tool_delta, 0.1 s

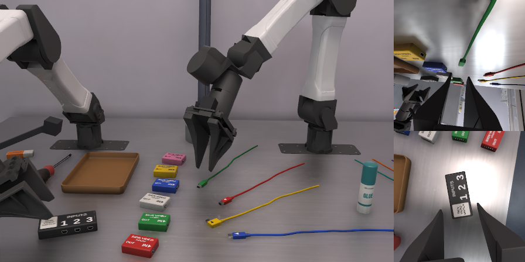R -253 342 606, 43 90 11, 28 -2 -96, 62. L 17 352 788, -37 72 -59, 85 1 -52, 28. Camera 396, 0 33 94, 100 0 0

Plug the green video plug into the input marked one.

R492501515500503501500 L508501513500500502500
